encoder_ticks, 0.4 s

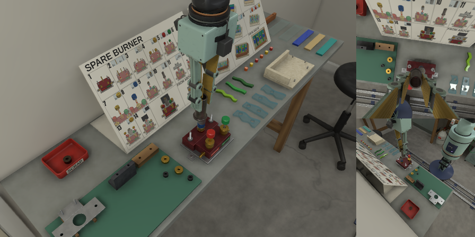R joints 15 34 101 1 45 -16, 764 -198 194, -1 1 -100, 0 -100 -1, 31. Torso joints 147. Camera 408 293 753, 46 -51 -73, -74 -67 0
2223,2437,3201,2059,2561,1864,31,147

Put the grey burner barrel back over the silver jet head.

2234,2447,3187,2047,2557,1861,0,147
